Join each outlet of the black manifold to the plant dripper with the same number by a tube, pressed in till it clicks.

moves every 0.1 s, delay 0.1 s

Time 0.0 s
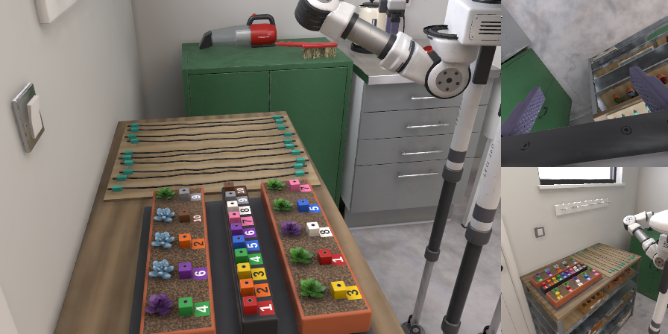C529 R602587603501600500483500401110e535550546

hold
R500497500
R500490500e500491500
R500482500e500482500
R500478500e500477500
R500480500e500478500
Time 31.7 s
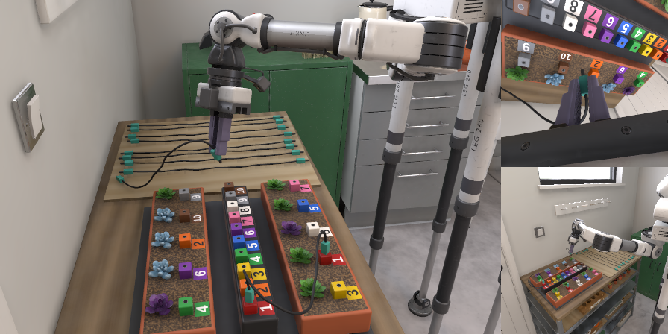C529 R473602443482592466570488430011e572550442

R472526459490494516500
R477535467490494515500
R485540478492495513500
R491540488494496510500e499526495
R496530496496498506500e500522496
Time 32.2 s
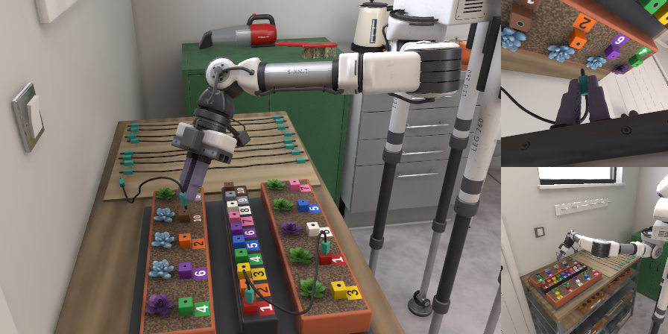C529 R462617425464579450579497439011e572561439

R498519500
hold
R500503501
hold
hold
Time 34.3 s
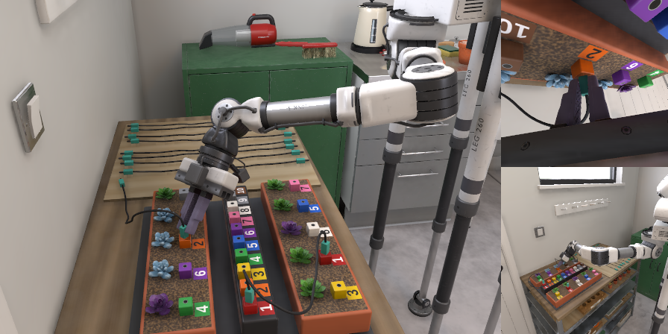C529 R461630425462576447580499440011e572568438

hold
R500497501500500500513
hold
hold
hold
hold
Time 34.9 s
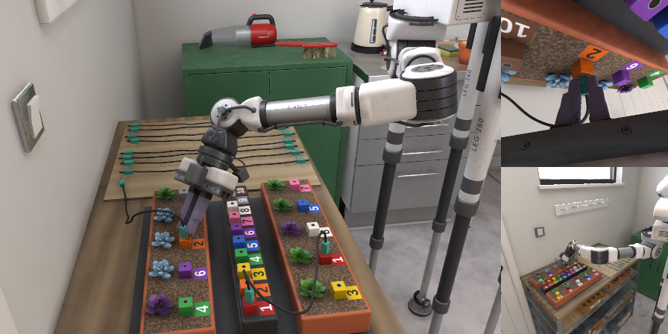C529 R461630425461576448580500440021e572567438

hold
R501499501
R503495504
R506487509501499500500
R509479513503498499500
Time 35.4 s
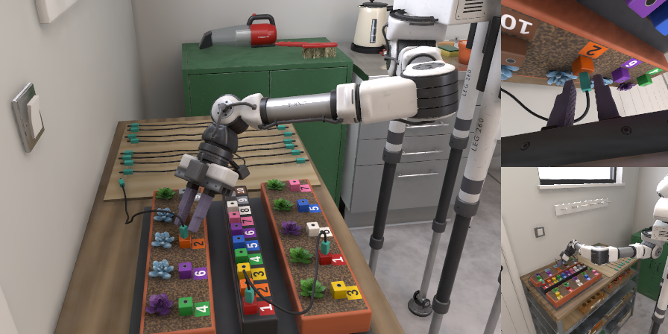C529 R462628426462576448580500440024e572566438

R509471514507496499500
R505466514512494499500e501487502
R498465515515492498500e492489504
R491466518517491498500e483491506
R485471522518491498500
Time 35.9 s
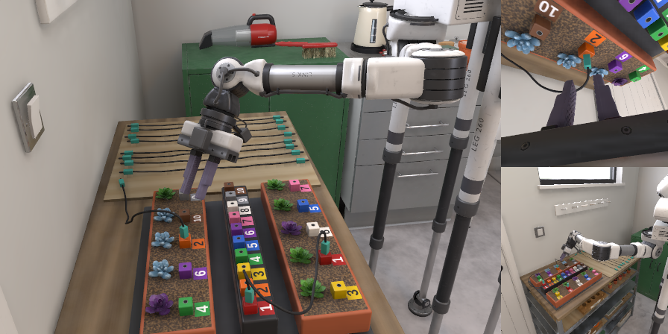C529 R464611434469586459586508450024e571559440

R479477527518490498500
R475484530517490498500
R472490532517491498500
R471495533517491498500
R470497534517491498500
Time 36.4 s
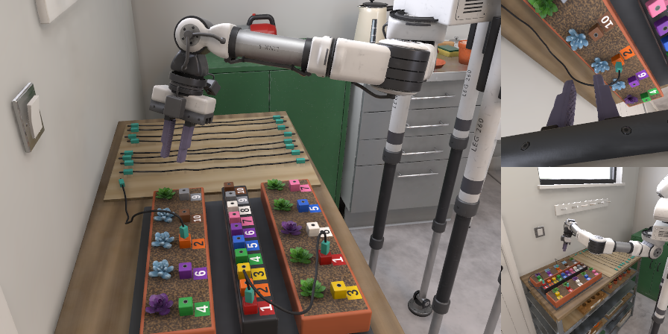C529 R454602447477595481593516467024e557558445

R470500534517490498500
R470501534517490499500
R470503534517491499500
R470505534517491499500
R470509533517491498500
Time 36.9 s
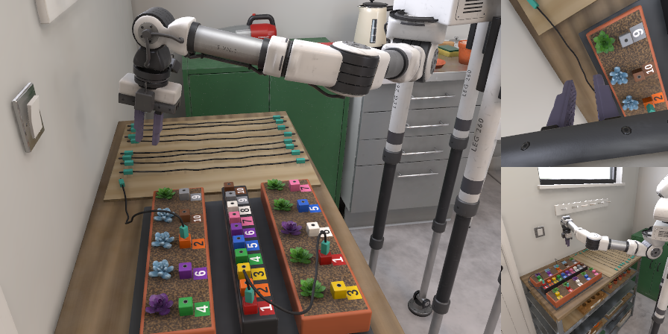C529 R438602465482598508598519490024e538562455

R470513532517491498500
R473518530517491499500
R475523527517490499500
R478527524517490498500
R481532522517490498500
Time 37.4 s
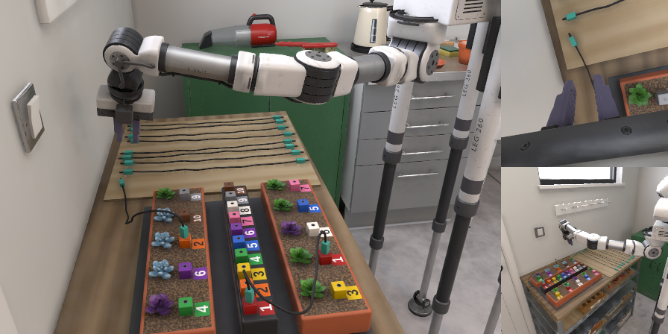C529 R424609481482592535598515512024e523570468

R483535519517491499500
R485536517517491499500
R488536516515491499500
R490535514513493499500
R493530511509495499500
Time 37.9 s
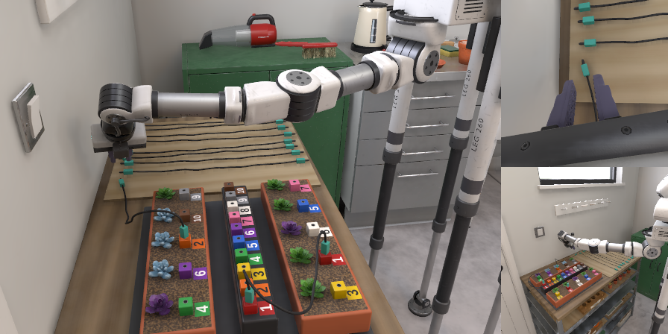C529 R415629492477577559594503533024e516586478

R495521507505497500500
R498511503
R499504501
R500501500
hold
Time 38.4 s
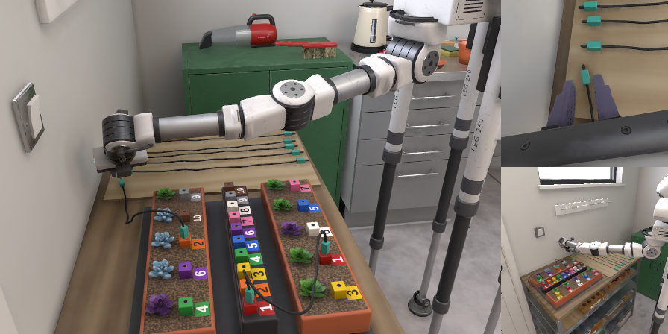C529 R413637495475573564593500536024e515589481

hold
R498506502498500499500
R496513506497500498500
R495520511497500498500
R495523512497499499500
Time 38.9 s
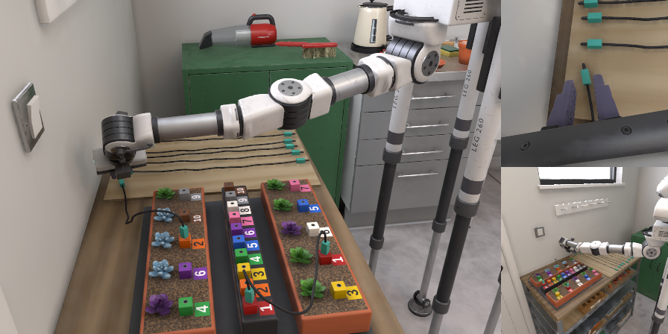C529 R412640496476575562593500536024e514589484

R496519509
R497511505
R499505503
hold
hold
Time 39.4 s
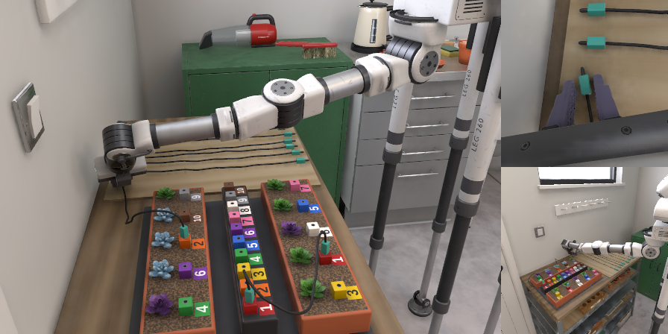C529 R411648500476577560593500537024e512591488

R500500500500500500476
hold
hold
hold
hold
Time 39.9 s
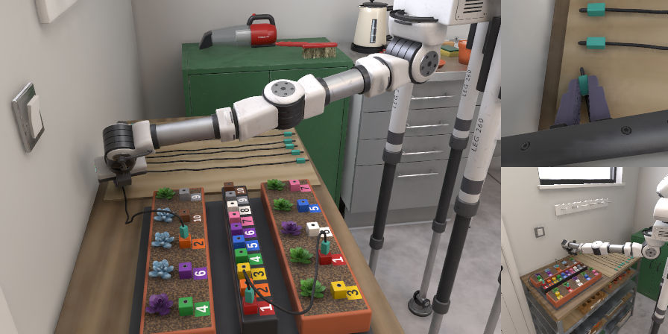C529 R411648500476577560593500537011e512591488

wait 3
R500492499498501500500
R501483497495503500500
R505470492491505501500
R510460487487506502500
R515454481485507502500
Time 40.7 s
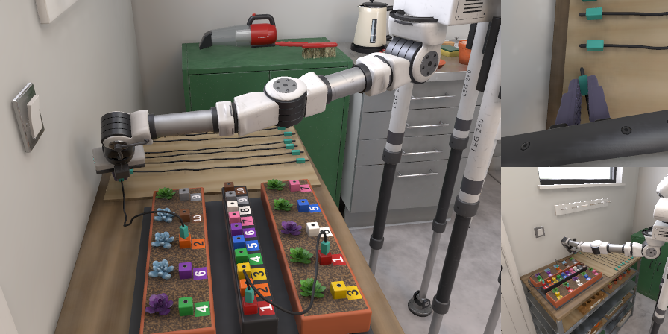C529 R412639498478582553595504532011e515586480

R518453477484508502500
R520455473484508501500
R522458470484508501500
R526463467484508502500
R529468463484508502500
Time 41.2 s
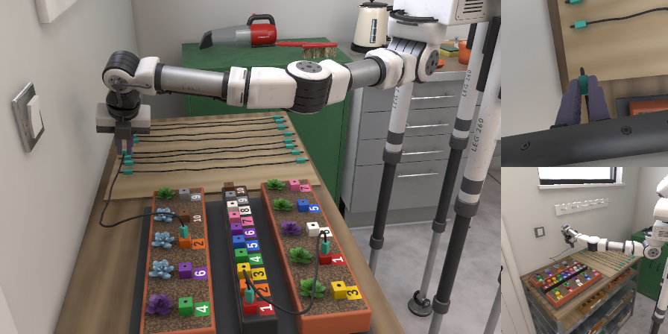C529 R422616484480593530598515516011e525571466

R531473459484508502500
R533479457484508501500
R535485456484508501500
R535488455484508501500
R535491454484508502500
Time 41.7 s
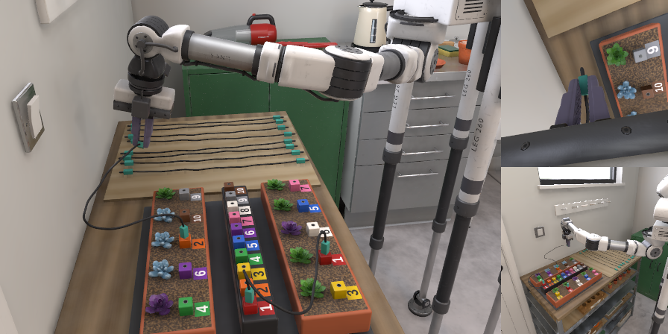C529 R439604462479598505598521495011e543561452

R535493454484508502500
R536496453484508501500
R536497453484508501500e540495483
R536498454484508502500e543498484
R535499454484508502500
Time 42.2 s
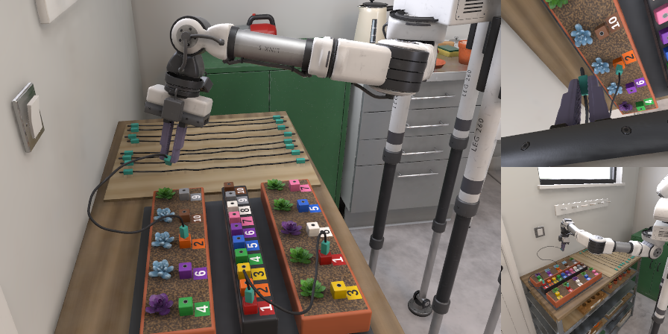C529 R457601437474594480594521475011e565558442

R535500453484508501500
R535501454484507501500
R536503454484507502500
R536506454484508502500
R534510456484508502500
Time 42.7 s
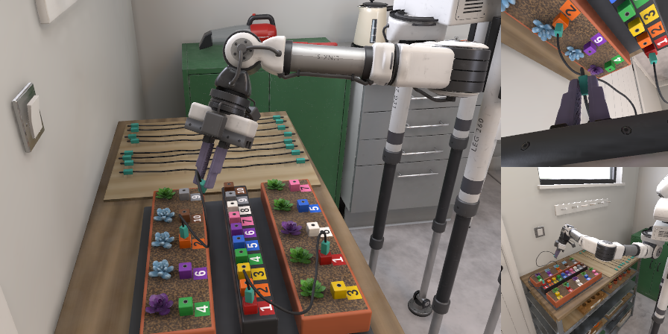C529 R476602413466584458589514456011e589557438

R531517459484508502500
R525527465484508502500e536519499
R520535472485507501500e530525499
R513538482488506501500e520526499
R507536490491504501500e511525499
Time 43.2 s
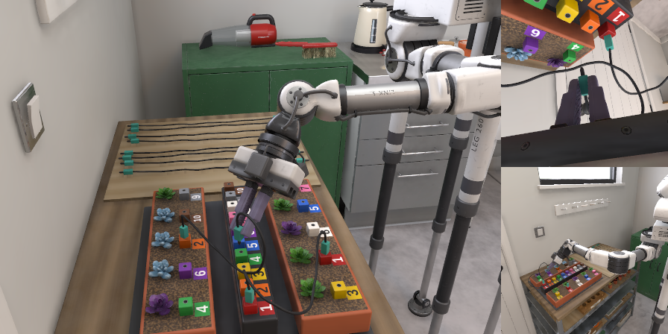C529 R489615394456569442581503442011e606567437

R503527496495502501500
R501516499498501500500
R500506500
R500502500500500500500
hold
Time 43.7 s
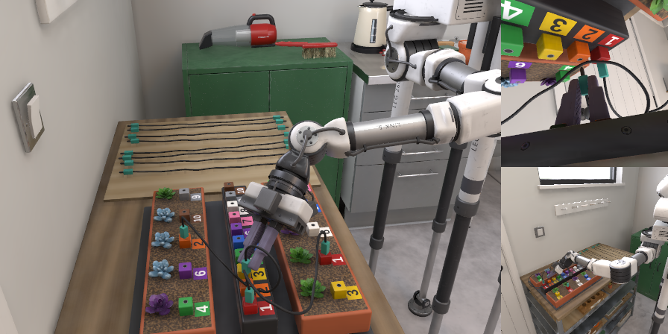C529 R490624393453564439579500439011e607572437

R500500500
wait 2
R501503502
R501505503
R500506500
R497505496
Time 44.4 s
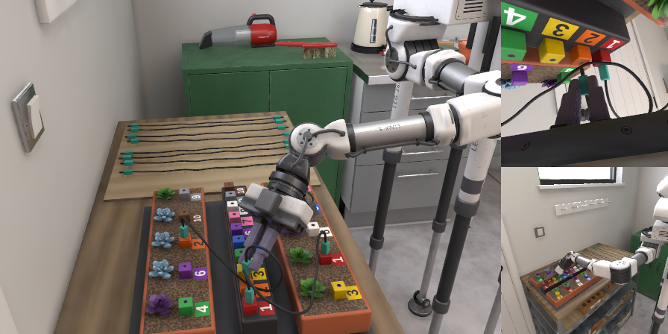C529 R491626394453564439579500439011e608574437

R495503493
R494500492
hold
R500499501
R504500506
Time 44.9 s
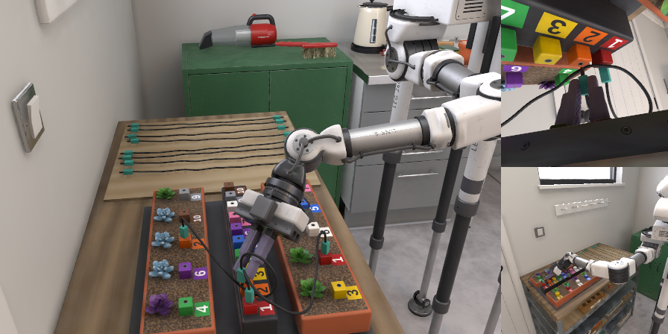C529 R489627391453564439579500439011e605574436

R506500507
R504500504
hold
hold
R500502501
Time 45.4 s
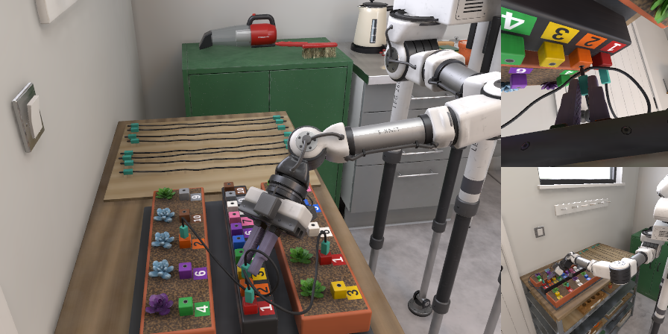C529 R490627393453564439579500439011e607574436

R500506501
R501513500501500499500
R500519500
R500524500502500498500
R500529500504500498500
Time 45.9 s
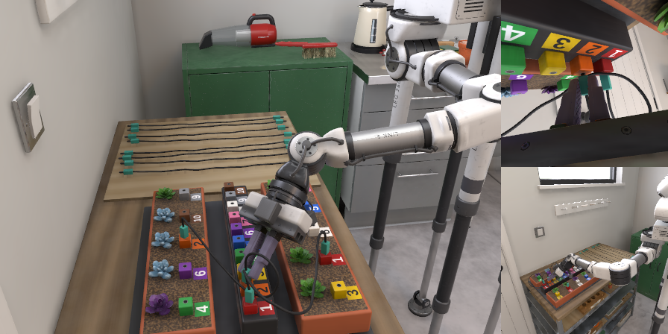C529 R490630393453563439579500439011e607575436

R500527500
hold
R500522500504500496500
R500515500503500496500
R500506501502500497500
